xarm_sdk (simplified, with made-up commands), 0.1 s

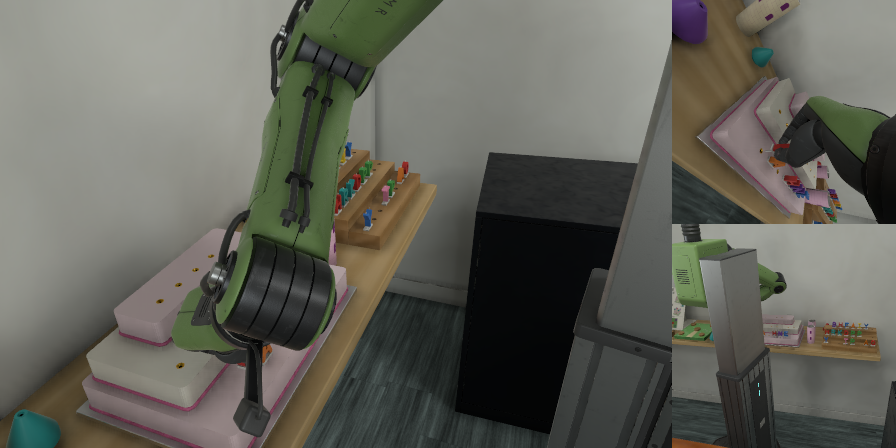R 91 -438 101, -52 -14 -84, 23 -97 2, 0, tips 16 37 124, 16 58 125, 6 44 65, -10 42 58. Base. Camera 362 -118 478, -73 -49 -48, -54 84 -4
arm.set_servo_cartesian([91.1, -438.3, 100.5, 178.7, 32.4, 12.5])
arm.set_gripper_position(0)
arm.move_thumb(15.6, 36.8, 124.1)
arm.move_index(16.0, 57.6, 125.1)
arm.move_middle(6.5, 44.1, 64.7)
arm.move_ring(-9.9, 42.3, 57.7)
base.move(0.0, 0.0, 0.0)

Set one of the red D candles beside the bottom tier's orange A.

arm.set_servo_cartesian([90.6, -439.1, 89.3, 179.2, 32.1, 11.3])
arm.move_thumb(16.7, 43.6, 122.1)
arm.move_index(16.7, 51.2, 123.7)
arm.move_middle(6.4, 44.1, 64.5)
arm.move_ring(-9.9, 41.9, 58.0)
